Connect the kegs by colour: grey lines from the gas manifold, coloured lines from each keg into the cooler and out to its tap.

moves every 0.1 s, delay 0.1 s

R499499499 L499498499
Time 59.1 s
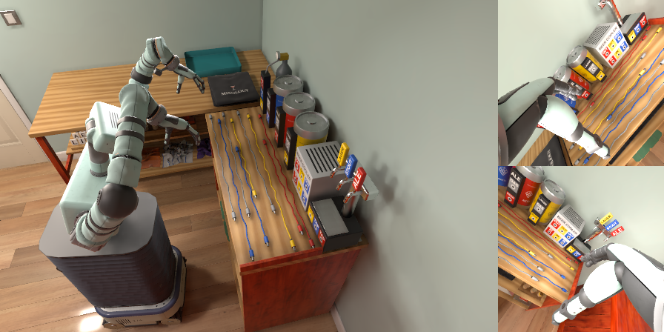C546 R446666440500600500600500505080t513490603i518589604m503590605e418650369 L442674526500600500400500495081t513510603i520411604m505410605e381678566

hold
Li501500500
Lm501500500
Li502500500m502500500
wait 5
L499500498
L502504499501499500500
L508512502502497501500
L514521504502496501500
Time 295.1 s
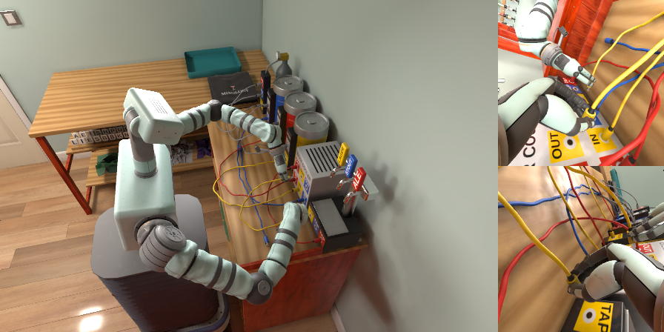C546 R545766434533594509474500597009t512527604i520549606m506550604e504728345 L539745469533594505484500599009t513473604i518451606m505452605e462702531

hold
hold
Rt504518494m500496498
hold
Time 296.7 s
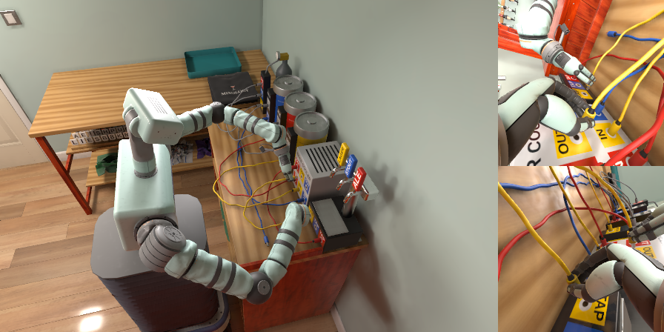C546 R551766433539592508479500598009t513527604i519549606m505549604e504728345 L545745468536593505486500599009t513473604i518451606m505452605e466703527

R509498502 L509498501
R507498501 L507498501
R506498501 L506498501
R506498501 L506498501
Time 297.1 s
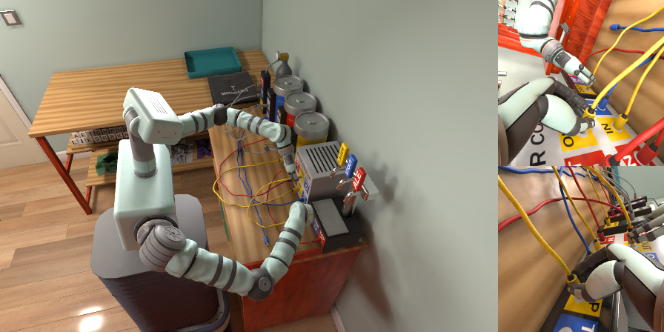C546 R555766434540591508479500598009t513527604i519549606m505549604e505727348 L549745469536593505486500599009t513473604i518450606m505452605e468703525

R506498501 L507498501
R505499501t502520493m500495498 L505499501t502476490
Rt501522492i498484494m500493497
Rt501524490i497483493
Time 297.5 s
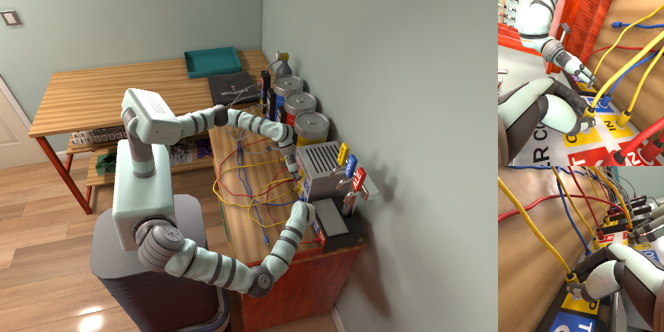C546 R556765435540591508479500598009t515528604i520550607m506549604e505726349 L550744469536593505486500599009t514473604i518450607m505452605e469703523

Rm499492496
Rt500523490
R500499499 Lt500476490m499508497
R497499498
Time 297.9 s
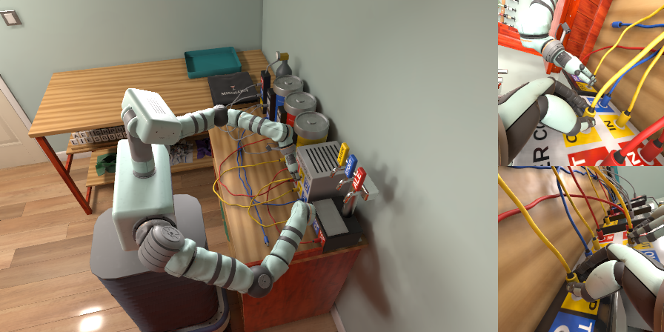C546 R556765435540591508479500598009t514528604i518550607m505549604e505727349 L551744469536593505486500599009t514473604i519450607m505452605e469703523

hold
R499499499
hold
Rt500520493i500484494m499493497
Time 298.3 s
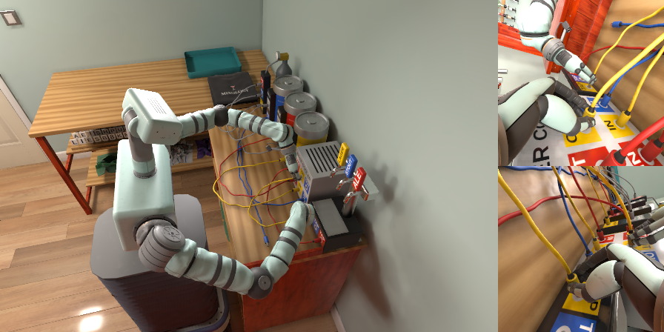C546 R556765434540591508479500598009t513528604i517550607m505549604e505727348 L551744469536593505486500599009t514473604i519450607m504452605e469703523

Rt499516495i501486495m500495498
Rt499516494 Lt499476490
Rt500518493m500494497
Rt500522491i496486494m499493496
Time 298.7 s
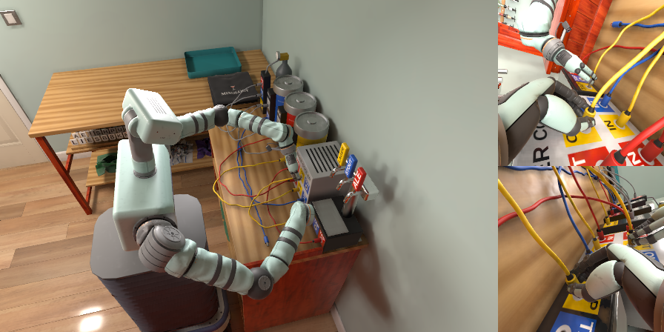C546 R556765434540591508479500598009t512527604i522549606m506549604e505727348 L551744469536593505486500599009t513473604i518450607m504452605e469703523

R499499500500500498500t501524490i495485494m499492496
R499499500501500496500
Lt498476490
R501499501
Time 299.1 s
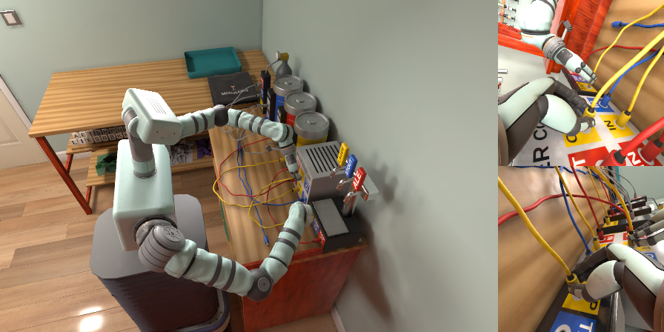C546 R555765434543590509480500598009t512528604i519549607m506550604e504728347 L551744469536593505486500599009t513473604i518450607m504452605e469703523

R504499502
R507499502
R507499502
hold
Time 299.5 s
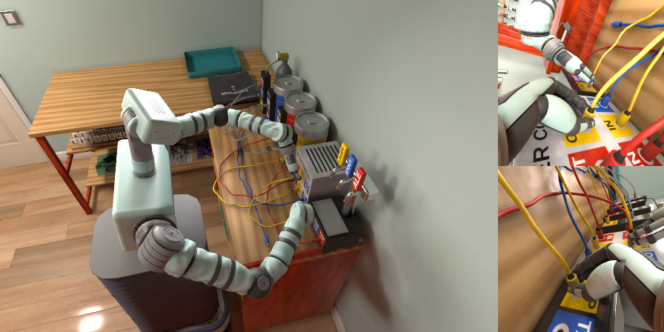C546 R557765435543590509479500598009t513528604i519550607m506549604e504727349 L551744469536593505486500599009t513473604i518450607m504452605e469703523

hold
R500499499t500519492i498486494m499493496 L500500500t498480492i499515494m500506497
R498499499t500508498i500494498m500497499 L499500499t499491497i500506498m500503499
R497500499499498500500t500499500i500501500m501500500 L497500499501501500500t501500500i499500500m500499500
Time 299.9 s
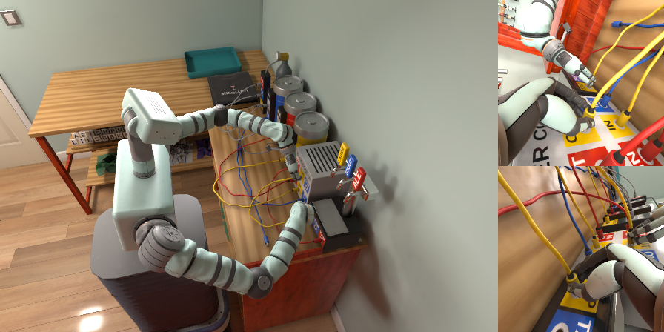C546 R557766435543590509480500598009t513528604i520550607m505549604e504727348 L551744469536593505486500599010t512473604i520450606m504452605e469703523

R495501498498496501500m500501500 L495501499501503500500t500501500i499498500
R491501496497491502500t500499500i499502500m500503500 L490502499502506500500t500501500i499498500m500498500
R488502495495487503500t500499500i499502500m500503500 L487502499504509501500t500501500i499498500m500498500
R488502495494486504500t501497500i499503500m500504500 L487501499504510501500t500503500i499496500m500496500
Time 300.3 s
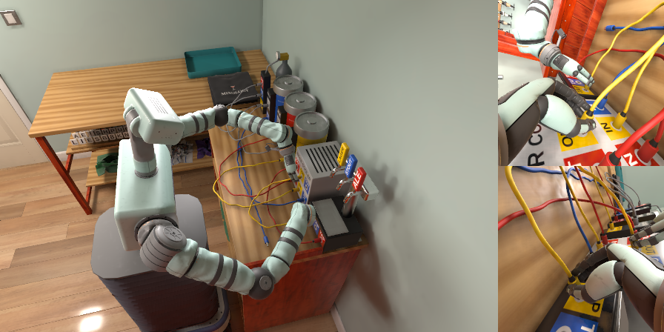C546 R553767433538592510465505593015t513525604i519553607m506553605e505726348 L547746469536593505496496600015t512476605i518447607m504449605e468703524

R491501497495488503500m500503500 L490501499503509501500i501496499m501496500
R495500498498493502500t500499500i500503499 L495500499502505501500t501500500
R498499499499498501500i501502499m500500501 L498499499i502499499
Ri501501499 Li501501500
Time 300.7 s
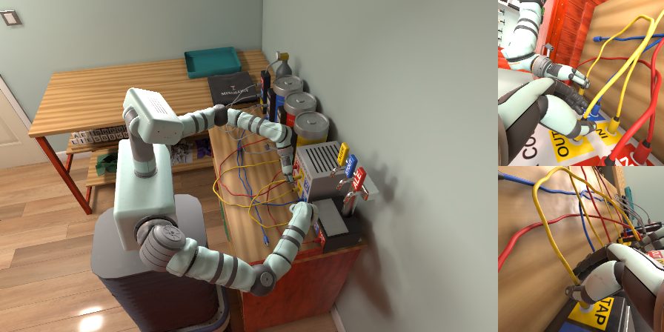C546 R552768433535593510456507590019t513523604i519555606m506555605e506725350 L545746469536593505503493600020t513477605i519444606m505445605e469703524

Ri501500499 Lt500499500
Rt500503500i501496500m499497500 Lt500497500i500503500m500503500
Rt500505500i501495500m499495500 Lt500495500i500507500m500505500
Ri500495500m500495500 L500499500t500495500m500505500
Rt500504500i500494500m500495500 Lt500495500i500507500m500506500
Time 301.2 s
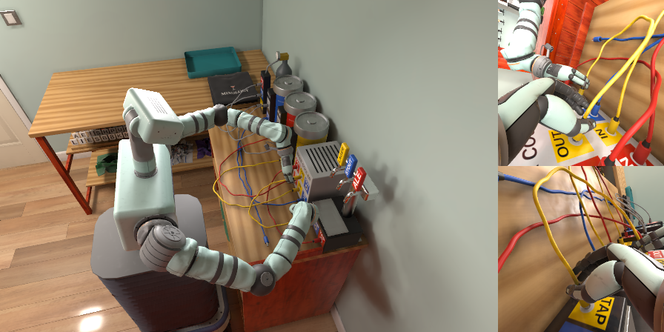C546 R551768433535593509457507590012t513527604i520552606m505551605e506725350 L545747469536593505503493600012t513473605i520449606m505448606e469703524

R499498499t500504500i500494500m500495500 Lt500495500i500507500m500506500
Rt500504500i500494500m500494500 L499498499t500495500i500507499m500506500
Rt500504500i500493499m500494499 Lt499500500i500508498m500501500
Rt500505500i499493499m500500499 Lt500491497i499507497m500505497
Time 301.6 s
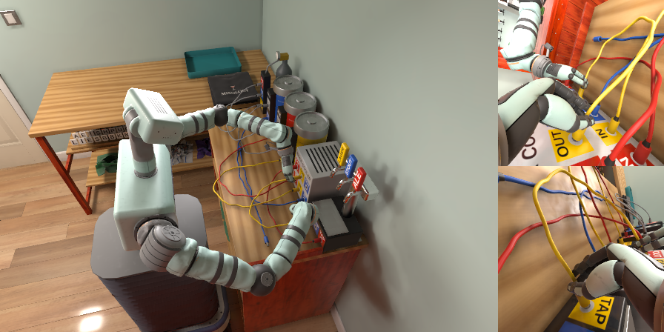C546 R551768433535593509457507590004t513529605i521546606m505546606e506725350 L545746469536593505503493600004t513470605i521455606m505454606e469703524

R500499499t500507499i499493498 Lt502477491i496513495m499511494
Rt500509497i498494498m499494498 Lt504466483i494517492m499516491
Rt502520492i496489496m499488496 Lt504465480i493518491m499517490
R502498501t502524489i495487494m499487494 L502497500
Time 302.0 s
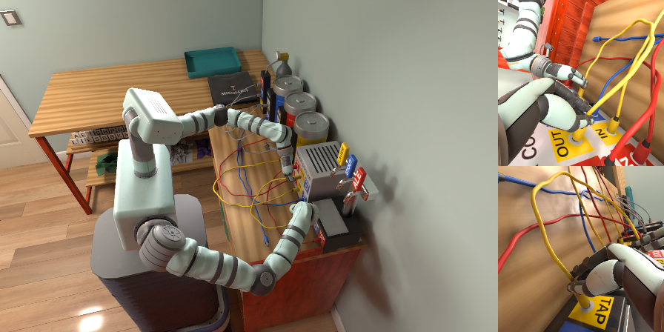C546 R551768432535593509457507590002t513530605i521544606m505545606e506725350 L545747469536593505502493600000t513467604i520458606m504456605e469703524

R506498502t503527488i496487494m499487493 L506497501t504469482
R510498503t503530486i496484493m498485492 L510497501
R513498503t504532484i496483492m498484491 L513498502
R512499503t503535481i494482491m498482489 L513499502
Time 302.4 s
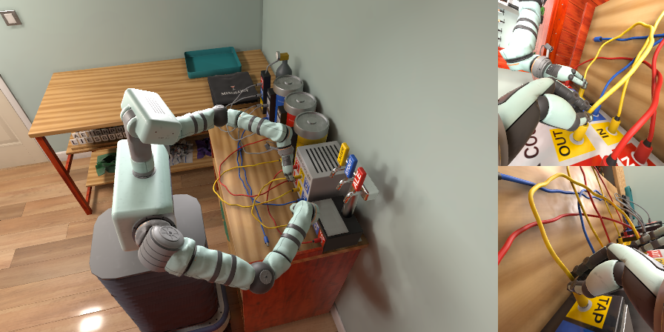C546 R553767433535593510457507590002t514530605i521544606m506545606e507724353 L546746469536593505503494600000t515465604i522457606m505456605e471703522

R511499503t503536480i494481491 L511498502
R509499501m497481489 L510497504
R509499499
L510497505
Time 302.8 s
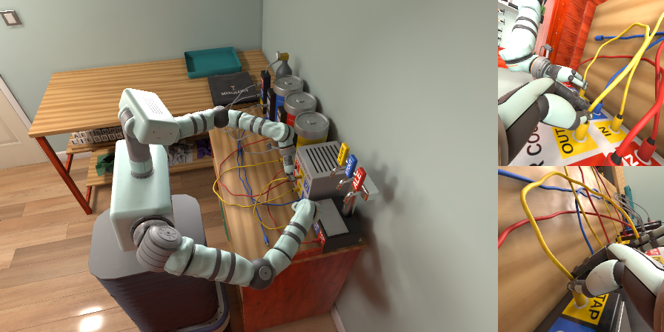C546 R554766434535593510456507590001t514531605i521544606m506546606e507723354 L547746469535593505503494600000t517463603i522456606m505455606e471703521

R509501498m497480488 L510498506
Rt503536480 L510499505
R510502499 L510500504501499499500
R510502500i493480490
